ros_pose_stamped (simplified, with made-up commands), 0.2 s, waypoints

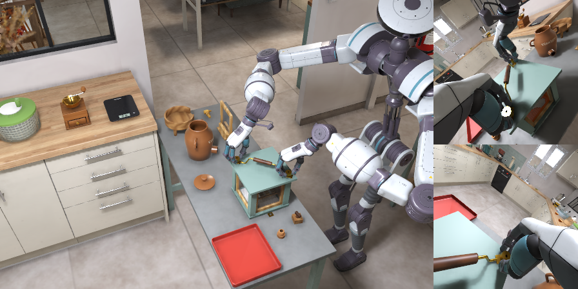R 736 -80 225, 0 0 -100, 99 16 0, 18, tips 22 39 153, 34 77 155, 8 78 154. L 564 92 228, 1 1 -100, -95 31 0, 22, tips 21 -37 153, 34 -80 155, 9 -79 155. Base. Camera 1320 1166 1514, -27 -70 -66, -93 37 -1
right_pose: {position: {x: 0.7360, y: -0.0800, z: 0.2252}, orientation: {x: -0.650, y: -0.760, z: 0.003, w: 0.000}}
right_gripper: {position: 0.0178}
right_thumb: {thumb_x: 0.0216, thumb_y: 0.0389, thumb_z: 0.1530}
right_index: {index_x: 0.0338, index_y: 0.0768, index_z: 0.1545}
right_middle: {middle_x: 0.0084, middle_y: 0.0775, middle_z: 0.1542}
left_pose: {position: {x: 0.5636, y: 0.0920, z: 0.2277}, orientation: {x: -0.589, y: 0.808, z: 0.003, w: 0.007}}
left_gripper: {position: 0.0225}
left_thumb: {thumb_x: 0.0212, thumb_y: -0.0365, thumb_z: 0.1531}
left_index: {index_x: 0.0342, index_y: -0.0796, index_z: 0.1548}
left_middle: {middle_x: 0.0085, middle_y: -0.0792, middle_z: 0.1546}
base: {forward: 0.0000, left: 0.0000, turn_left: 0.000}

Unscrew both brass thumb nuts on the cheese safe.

right_pose: {position: {x: 0.7360, y: -0.0799, z: 0.2252}, orientation: {x: -0.504, y: -0.864, z: 0.001, w: 0.004}}
right_gripper: {position: 0.0022}
right_thumb: {thumb_x: 0.0236, thumb_y: 0.0619, thumb_z: 0.1451}
right_index: {index_x: 0.0318, index_y: 0.0648, index_z: 0.1505}
right_middle: {middle_x: 0.0081, middle_y: 0.0673, middle_z: 0.1498}
left_pose: {position: {x: 0.5636, y: 0.0918, z: 0.2274}, orientation: {x: -0.432, y: 0.902, z: 0.003, w: 0.003}}
left_gripper: {position: 0.0322}
left_thumb: {thumb_x: 0.0212, thumb_y: -0.0305, thumb_z: 0.1531}
left_index: {index_x: 0.0342, index_y: -0.0856, index_z: 0.1548}
left_middle: {middle_x: 0.0085, middle_y: -0.0852, middle_z: 0.1546}
base: {forward: 0.0001, left: -0.0001, turn_left: 0.000}
